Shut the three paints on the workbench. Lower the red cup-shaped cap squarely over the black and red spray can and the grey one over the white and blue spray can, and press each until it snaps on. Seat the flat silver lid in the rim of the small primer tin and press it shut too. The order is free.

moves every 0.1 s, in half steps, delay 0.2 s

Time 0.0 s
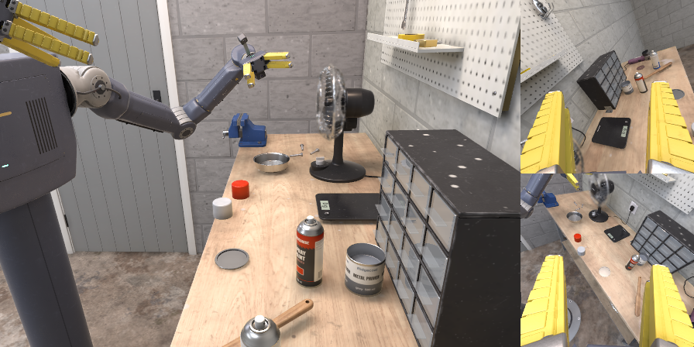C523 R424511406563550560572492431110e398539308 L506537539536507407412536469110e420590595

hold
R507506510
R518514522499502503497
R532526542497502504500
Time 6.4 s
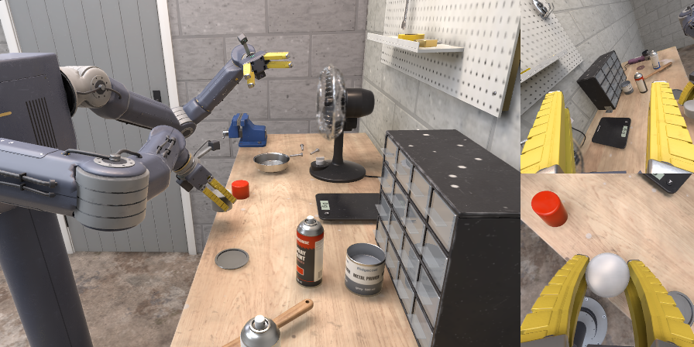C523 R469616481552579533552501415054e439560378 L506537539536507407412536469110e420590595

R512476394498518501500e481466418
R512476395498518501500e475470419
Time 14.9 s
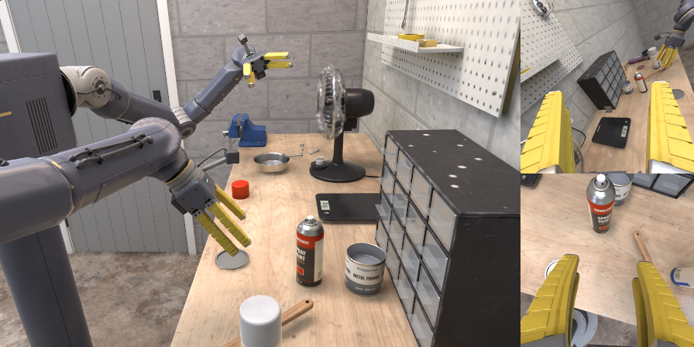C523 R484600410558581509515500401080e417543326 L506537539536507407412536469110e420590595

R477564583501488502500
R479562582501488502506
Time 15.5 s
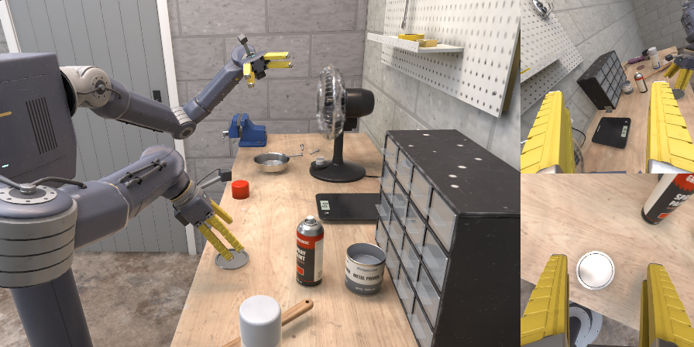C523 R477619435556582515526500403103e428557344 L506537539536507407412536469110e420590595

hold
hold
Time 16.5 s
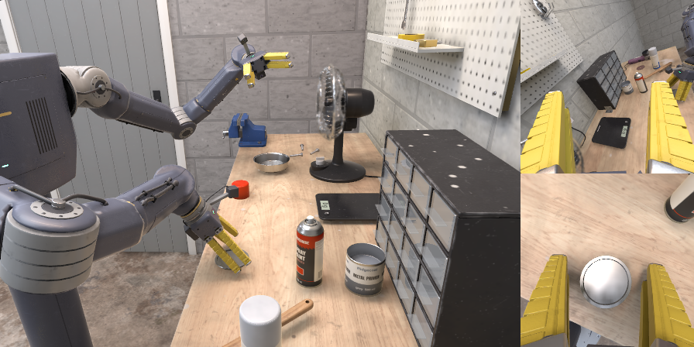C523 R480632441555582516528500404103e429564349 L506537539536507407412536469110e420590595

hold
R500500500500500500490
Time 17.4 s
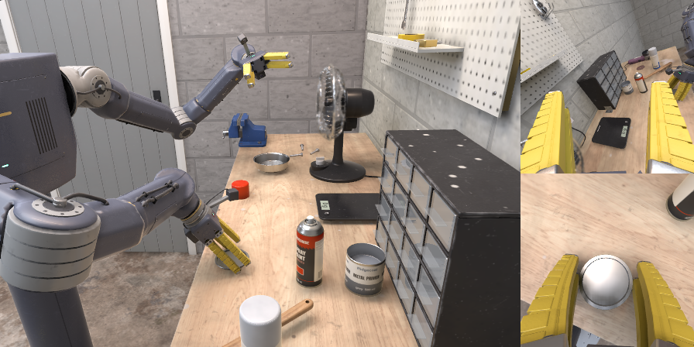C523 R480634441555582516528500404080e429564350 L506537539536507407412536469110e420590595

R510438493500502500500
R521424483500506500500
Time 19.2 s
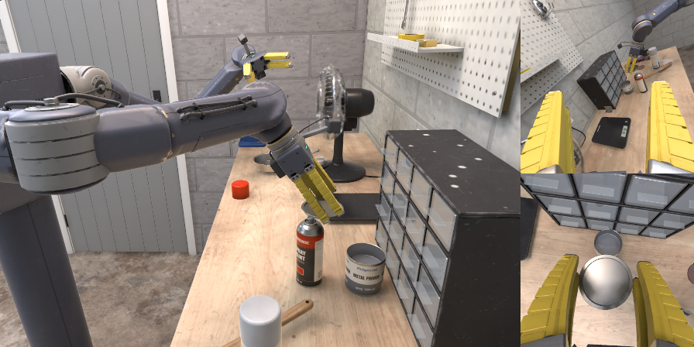C523 R532588415556583497495500400080e435535358 L506537539536507407412536469110e420590595

hold
hold
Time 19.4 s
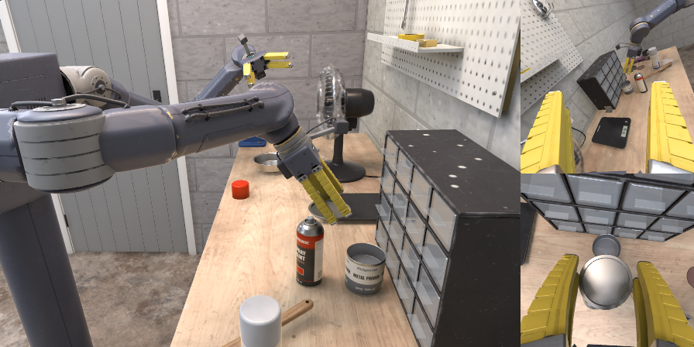C523 R534588415557582496494500400080e436535360 L506537539536507407412536469110e420590595

R515510499
R533518499
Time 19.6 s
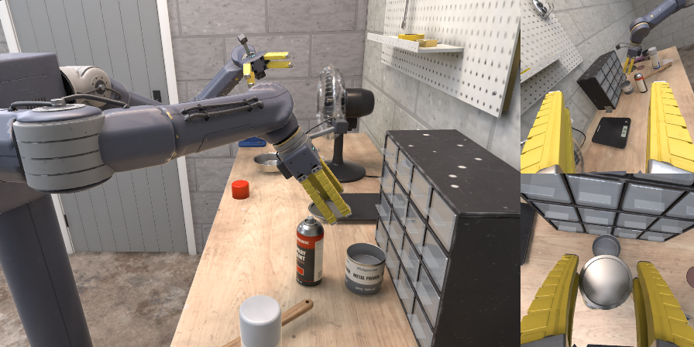C523 R534588415557582496494500400080e436535360 L506537539536507407412536469110e420590595

R547530499
R551536499
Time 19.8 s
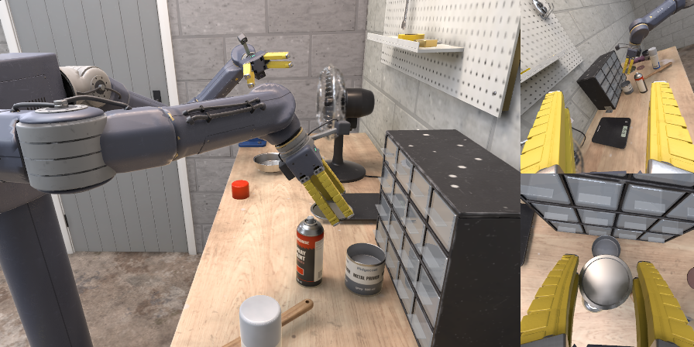C523 R536589415557582496494500400080e436536361 L506537539536507407412536469110e420590595

R549542495
R543548496
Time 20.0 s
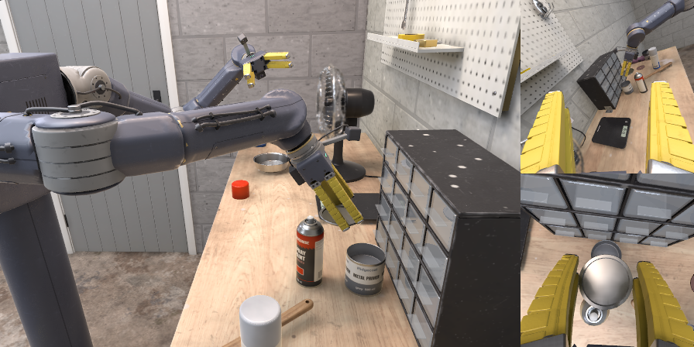C523 R541592414556582496494500400080e438539365 L506537539536507407412536469110e420590595

R538548499
R533548499
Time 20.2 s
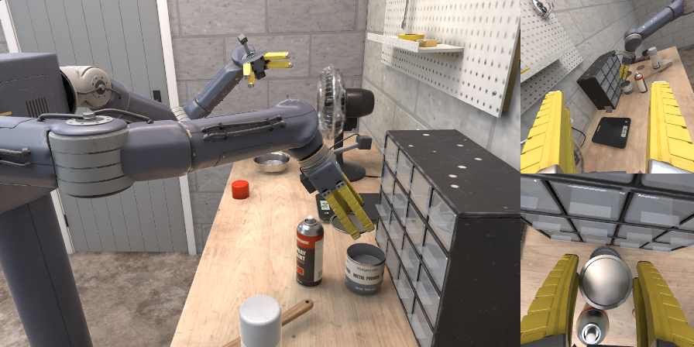C523 R547597414556582496494500400080e439542370 L506537539536507407412536469110e420590595

R529546499
R521544498
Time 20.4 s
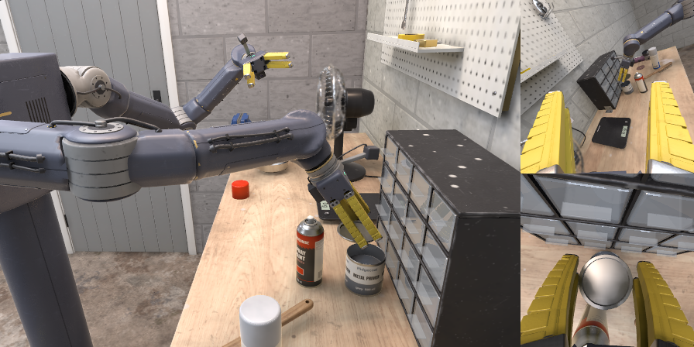C523 R550602414557582496494500400080e440546375 L506537539536507407412536469110e420590595

R513538500
R507530501
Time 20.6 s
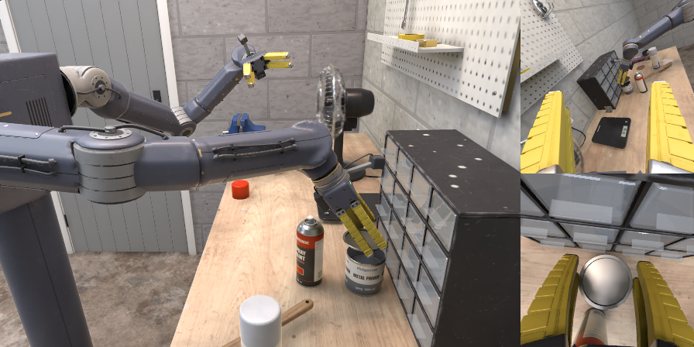C523 R553607414557582496494500400080e441550380 L506537539536507407412536469110e420590595

R503522501
R502518499
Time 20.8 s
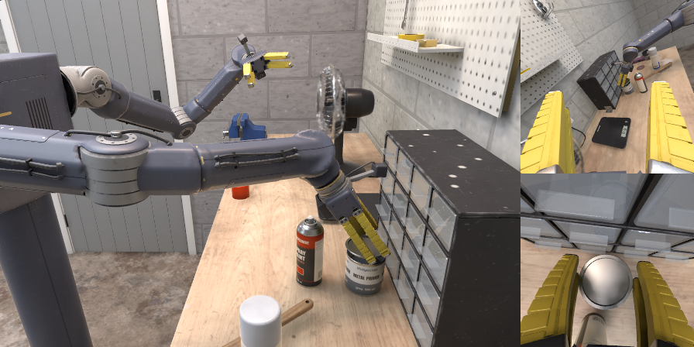C523 R554611414557582496494500400080e441552384 L506537539536507407412536469110e420590595

R500516500
R500514500
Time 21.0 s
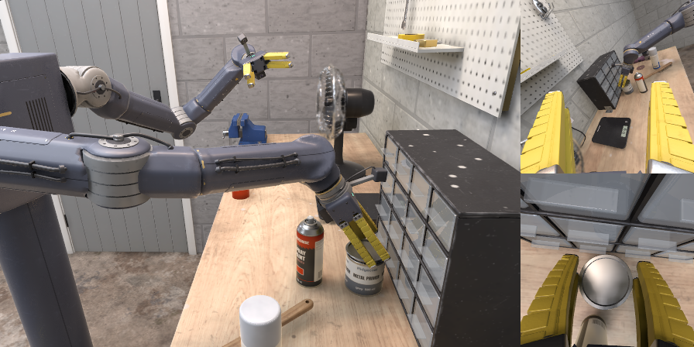C523 R555613414557582496494500400080e441554385 L506537539536507407412536469110e420590595

R500510500
R500510500500500500500
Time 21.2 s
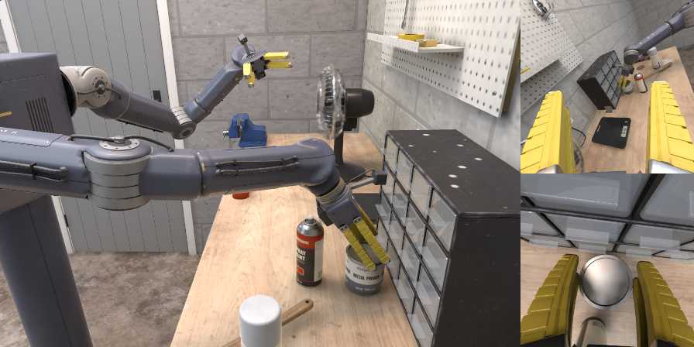C523 R555614414557582496494500400081e441555386 L506537539536507407412536469110e420590595

hold
hold
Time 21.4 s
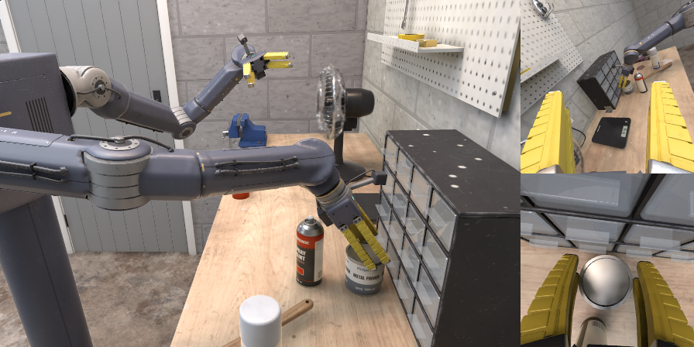C523 R555614414557582496494500400081e441555386 L506537539536507407412536469110e420590595

R500510500500500500515
hold
hold
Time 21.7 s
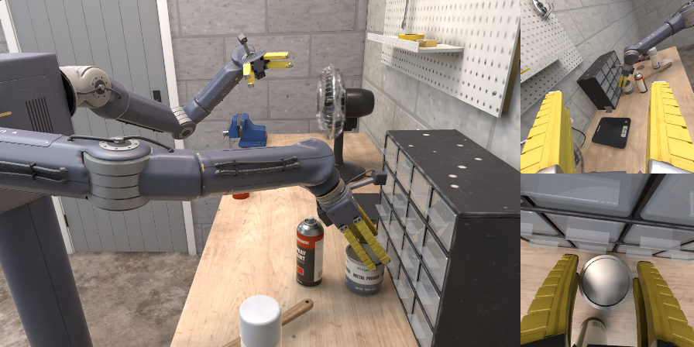C523 R555614414557582496494500400081e441555386 L506537539536507407412536469110e420590595

hold
hold
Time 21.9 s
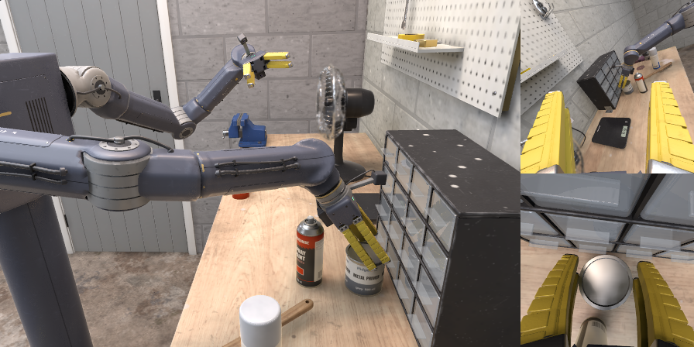C523 R555614414557582497494500400081e441555386 L506537539536507407412536469110e420590595

hold
R500502500
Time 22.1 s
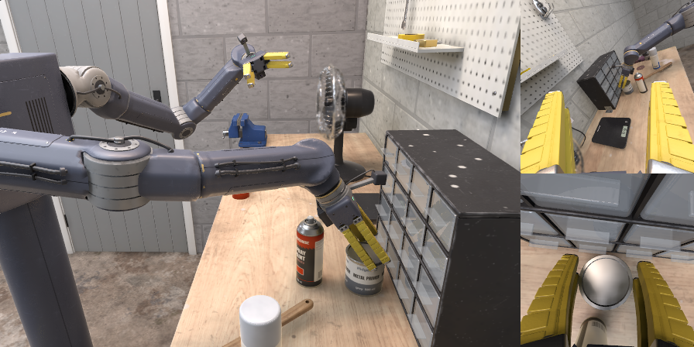C523 R555614414557582497494500400083e441555386 L506537539536507407412536469110e420590595

hold
R500490500
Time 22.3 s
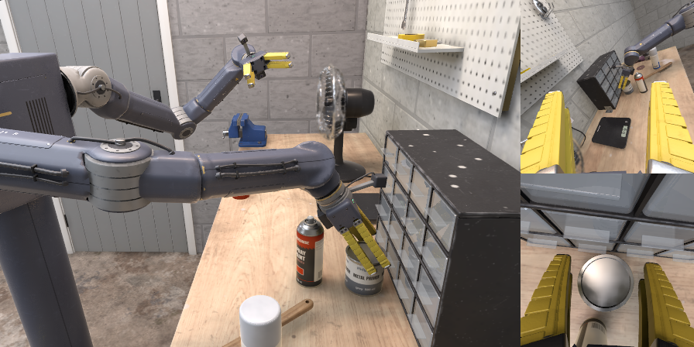C523 R555616414557582497494500400096e441556386 L506537539536507407412536469110e420590595

R502476499
R502468499500500500460
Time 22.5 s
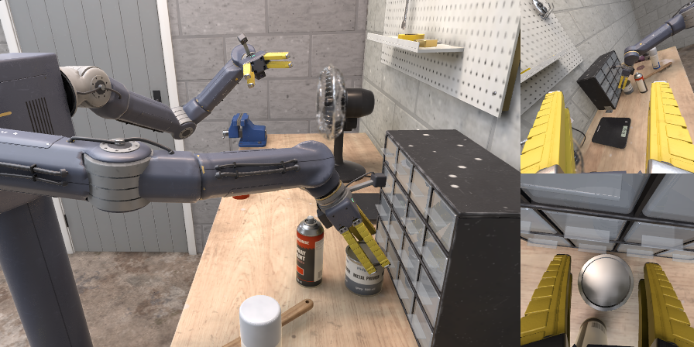C523 R555615414557582496494500400096e441556386 L506537539536507407412536469110e420590595

R502472499500500500460
R503482501500500500460
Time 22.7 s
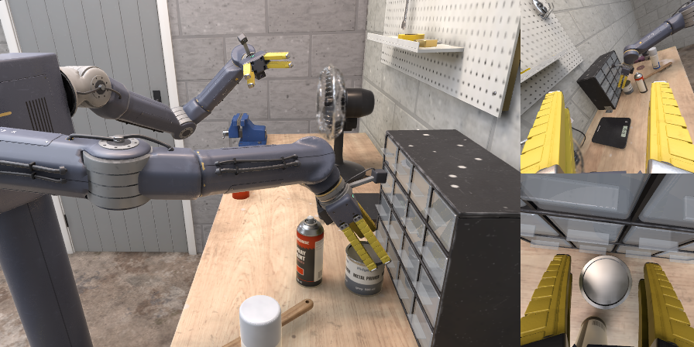C523 R555613414557582496494500400096e441555385 L506537539536507407412536469110e420590595

R500490500500500500460
R500496500500500500460
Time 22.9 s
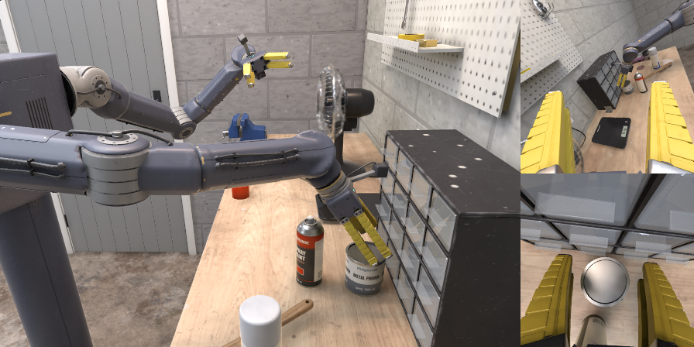C523 R555610414557582496494500400089e441553385 L506537539536507407412536469110e420590595

R500500500500500500460
R500504500500500500460
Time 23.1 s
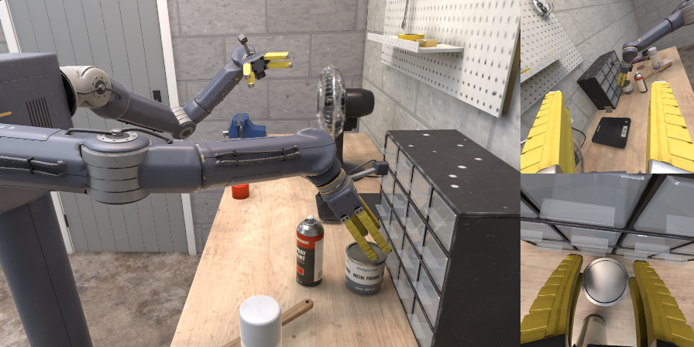C523 R555609414557582496494500400064e441552385 L506537539536507407412536469110e420590595

R500506500500500500460
R500508500500500500470
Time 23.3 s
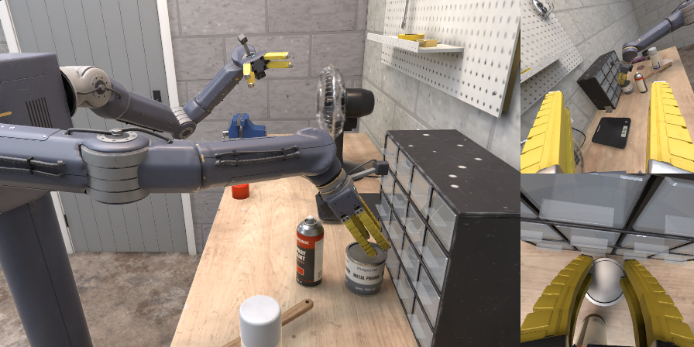C523 R555609414557582496494500400037e441552385 L506537539536507407412536469110e420590595

R500510500
R500514500
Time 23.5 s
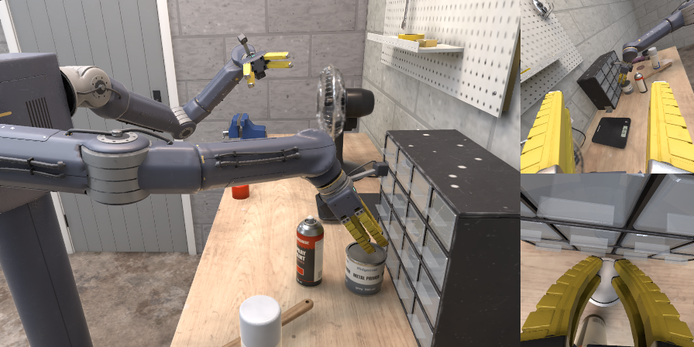C523 R555610413557582496494500400009e441552385 L506537539536507407412536469110e420590595

R500516500
R501518502
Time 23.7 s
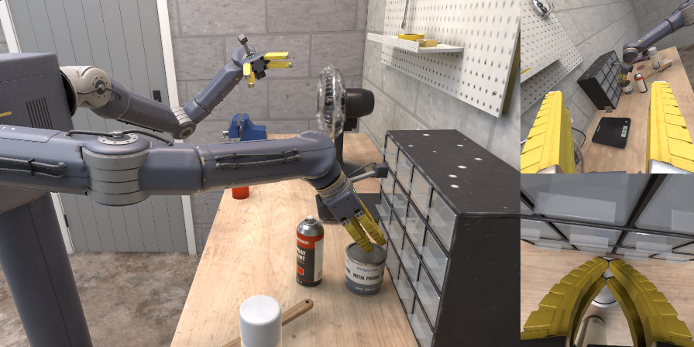C523 R555611414557582496494500400000e441553385 L506537539536507407412536469110e420590595

R500520500
R500530500
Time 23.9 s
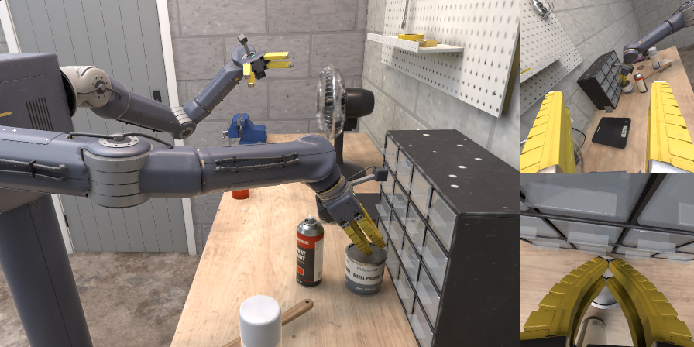C523 R555612414557582496494500400000e441554386 L506537539536507407412536469110e420590595

R500538500
R498546501
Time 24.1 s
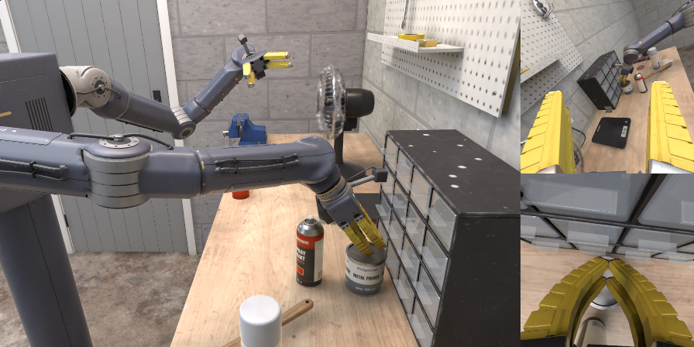C523 R555613414558582496494500400000e441554386 L506537539536507407412536469110e420590595

R498554501
R498556501
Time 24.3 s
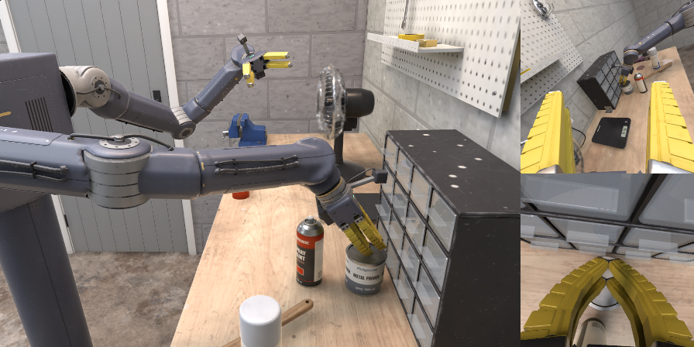C523 R555614414558581496494500400000e441555387 L505537539536507407412536469110e420590595

hold
hold
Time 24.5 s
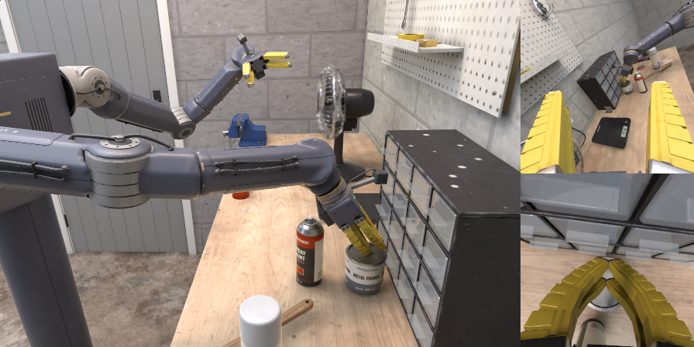C523 R555614414558581496494499400000e441555387 L505537539536507407412536469110e420590595

R496536500 L496520497504492504500
R494512501501502502508 L489542496509486509496
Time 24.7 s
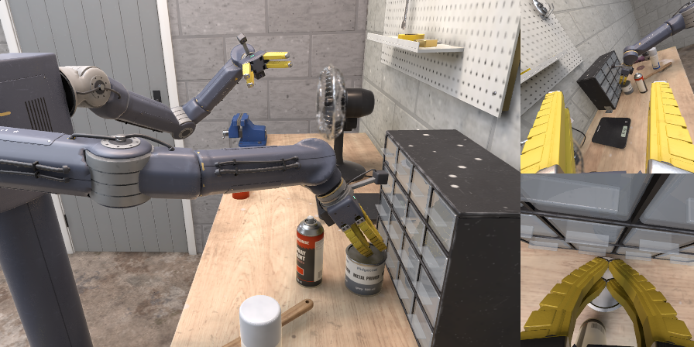C523 R556614414558582496494499400000e441555388 L505537539536507407412536469110e420590595

R494480501 L481560494512480514500
R490446503500500500510 L476570492515476517494
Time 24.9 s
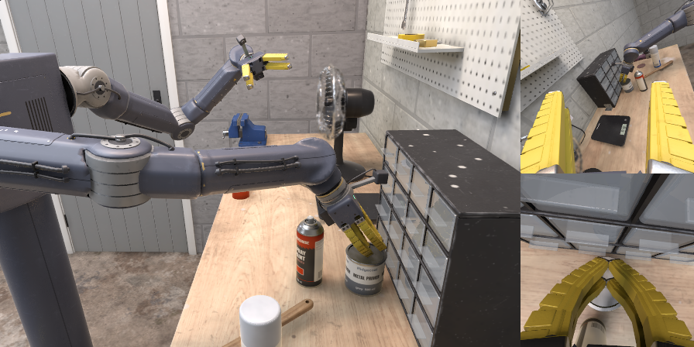C523 R555614414557582496494500400000e441555387 L505540539539510408413535466110e419591595

R479414502500498500511 L470574490516472519500
R466404499500500500517 L470576493514472520497
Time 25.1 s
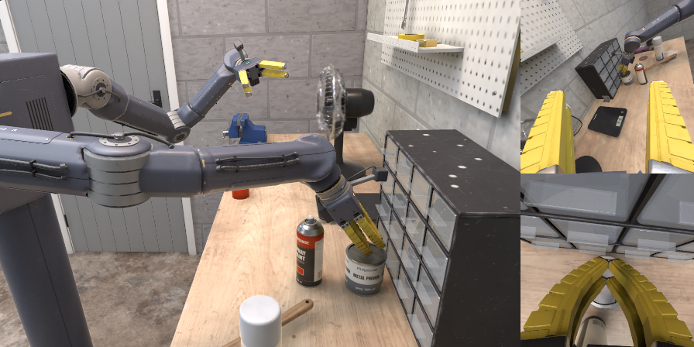C523 R555612414557582496493500400000e441554386 L503545539543514411413533463107e414594595

R453406496 L471578492515472521500
R443412493502500499514 L470578493515474521497
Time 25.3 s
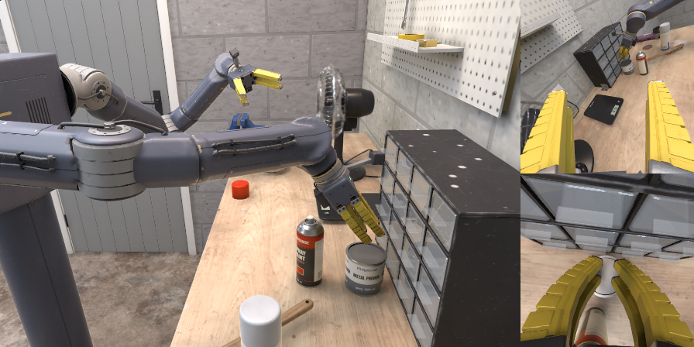C523 R553604414557582496494499400016e441548380 L500552538551522417415529456104e407597596

R430430477 L469578491513474522500e449514501
R420452462500500500526 L470580493513474525500e453514499
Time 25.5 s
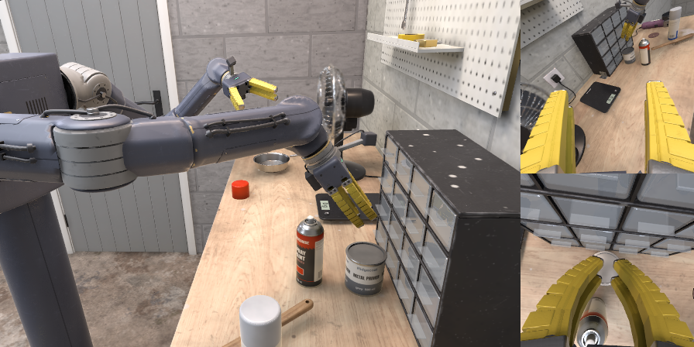C523 R548594414558581496494499400014e440541373 L497561537557530424418525448101e400600596

R413472452499500498500 L469580491513474525500
R411482446501500497513 L469580491513474525495
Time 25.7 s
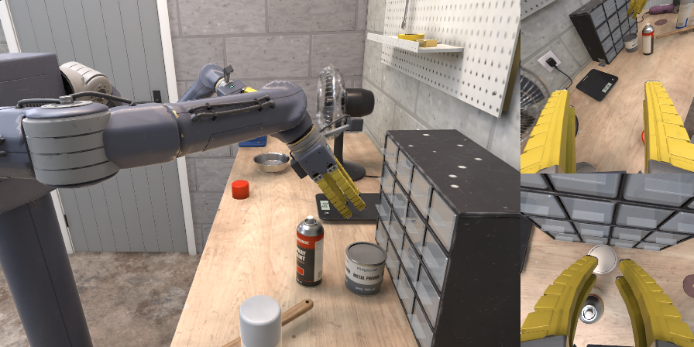C523 R539585411559581496494500400036e437535363 L493571536563540433423521440099e394602596

R409488443501500497500 L469582491511476526500
R411488442501500497513 L469582491509476527497
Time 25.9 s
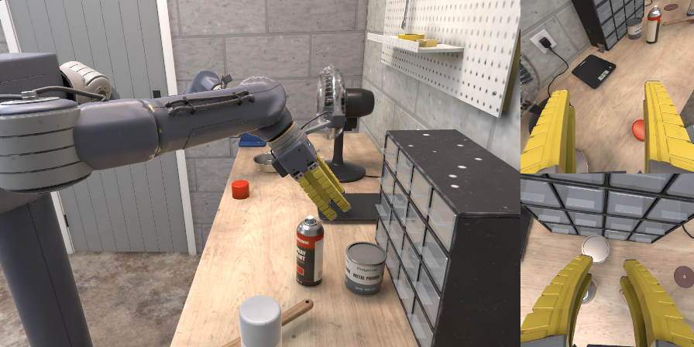C523 R530582406560580496494499400048e433532352 L490580535565549441427517434097e390603596

R411488442501500497500 L467584492509476527500
R411488442499500498514 L467584492510476529497
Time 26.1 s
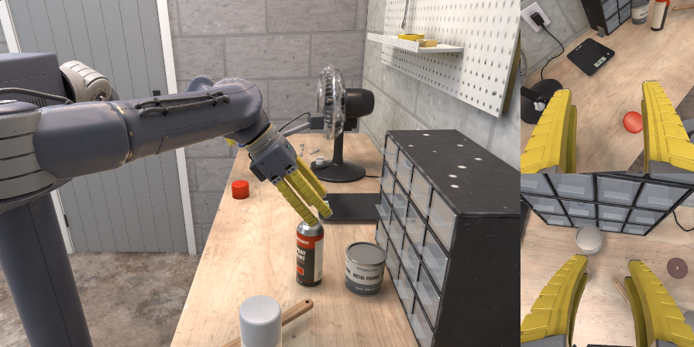C523 R520581400561579496494500400061e427530341 L487588534565557449432513428092e386603597

R411488442499500498500 L467582492508476530500
R411488442499500498515 L468578494505476529500
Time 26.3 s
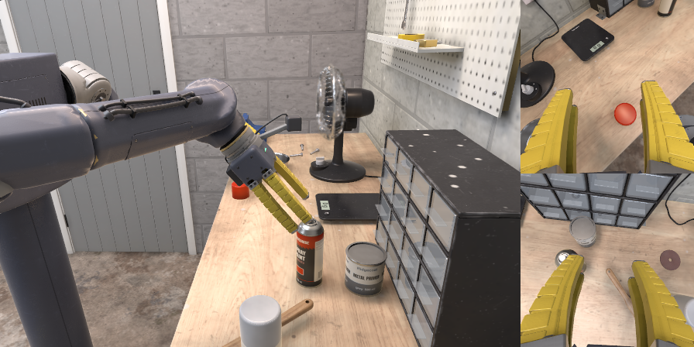C523 R511580394563578496494500400071e421529332 L483597533563564457438509422090e382603597

R411488442501500497500 L470568493505480524500
R411490442501500497514 L477554494503486519500
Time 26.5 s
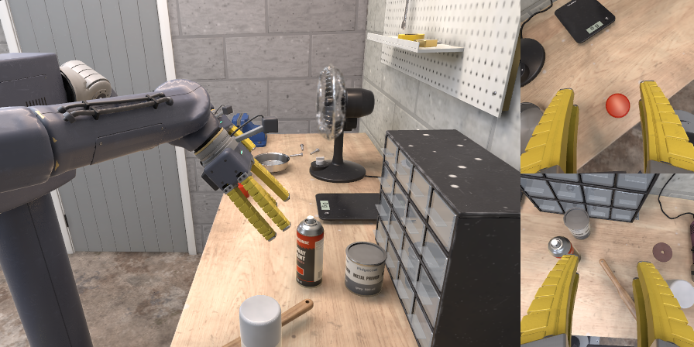C523 R504579390563577496494500400081e414527323 L480604533560570462443505418089e381602597

R411490444501500497500 L487530497501492511500
R414488445498500496510 L497510499500498504497
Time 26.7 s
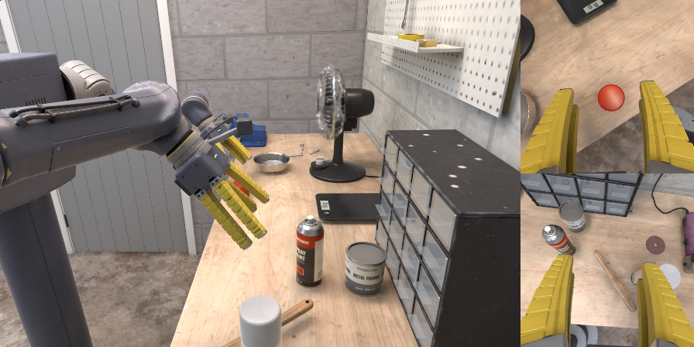C523 R492577382565576496494500400095e407527316 L477613532556577469450501413089e380602598

R428490454 L500502500501500502500
R447492466499500498500 L500500500
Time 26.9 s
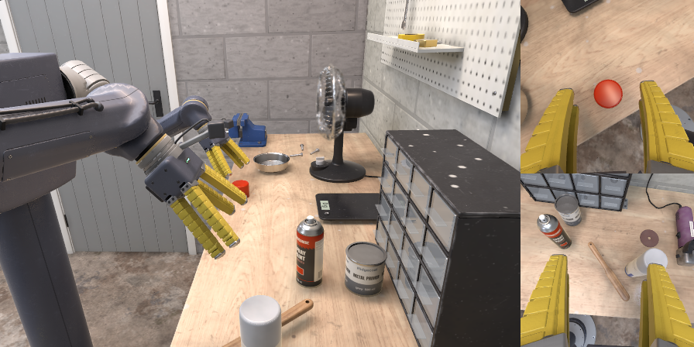C523 R483576376566575496494500400106e398527308 L476615532554578470452500412089e380603597

R470496481
hold
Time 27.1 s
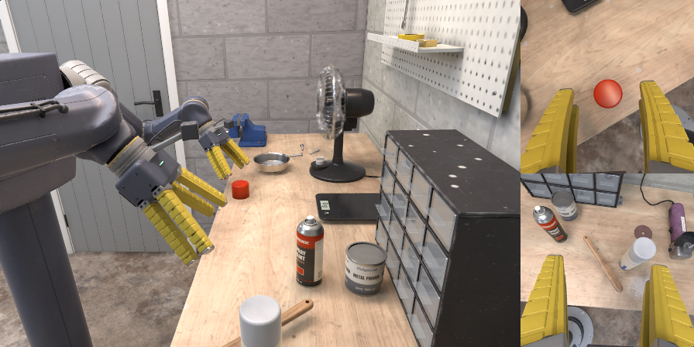C523 R476575372567574496494500400110e390526303 L476615532554579470452500412089e380602598

hold
hold
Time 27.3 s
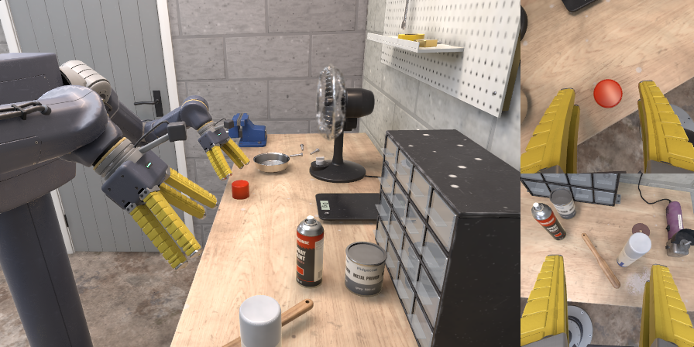C523 R473575370568574496494500400110e386527301 L475615532554579470452500412087e381602598

hold
hold
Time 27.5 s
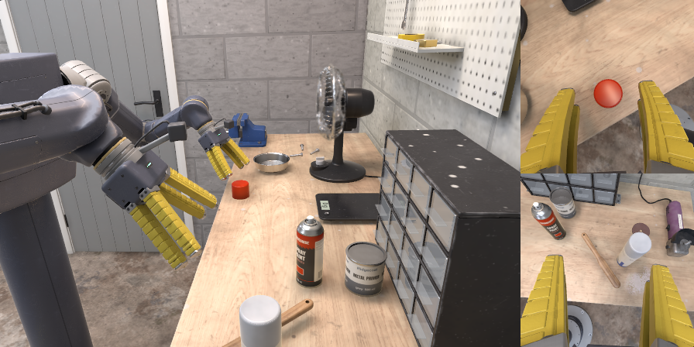C523 R473575370567574496494500400110e386527301 L476615532554579470452500412087e381602598

L507512496
L513526494e504518487
L518540491
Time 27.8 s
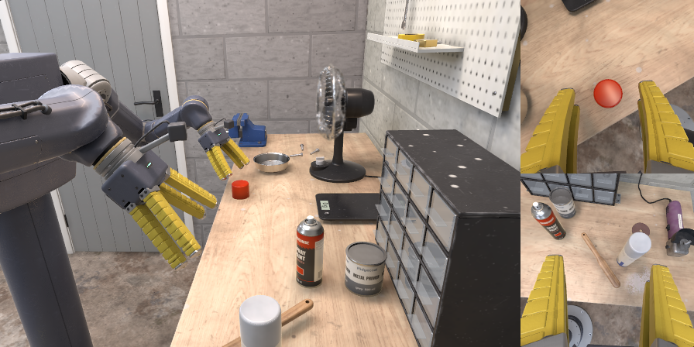C523 R473575370567574496494500400110e387526301 L476615532554579470452500412087e381602598

L518548491500500500497
L513550494
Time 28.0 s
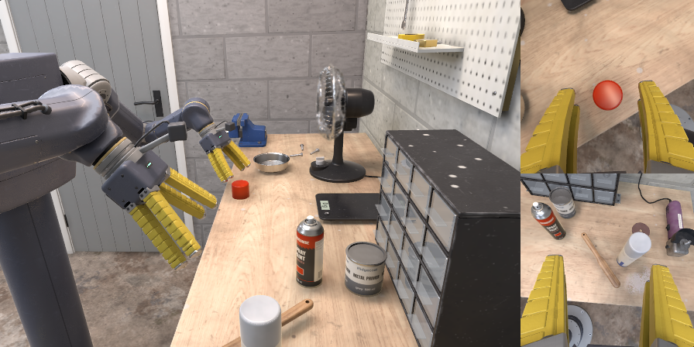C523 R473575370567574496494500400110e387526301 L477618531554579470452500412087e381604597

L507548496500500500484
L502538499
